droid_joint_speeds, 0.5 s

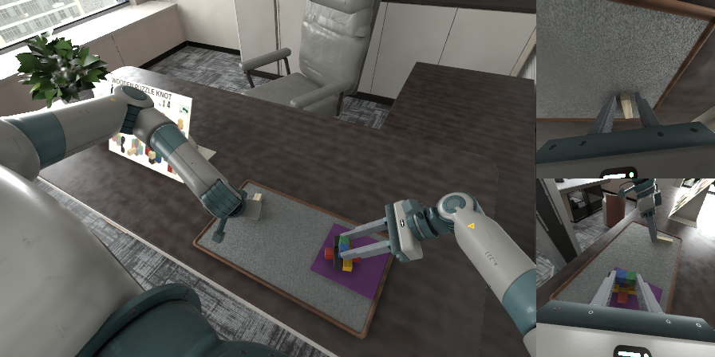R joints 45 50 -62 90 -65 74 -89, 509 -197 89, -29 73 -62, 93 37 0, 43. L joints 71 24 -114 121 -148 90 -55, 514 105 28, 48 14 -87, -27 96 0, 44. Torso joints 779. Base. Camera 98 -269 746, 57 40 -72, 51 -86 -8

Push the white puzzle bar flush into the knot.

[0.00, 0.00, 0.00, 0.00, 0.00, 0.00, 0.00, 0.70, 0.00, 0.00, 0.00, -0.01, 0.00, -0.01, 0.00, 0.97, 0.000, 0.000, 0.000, 0.000]
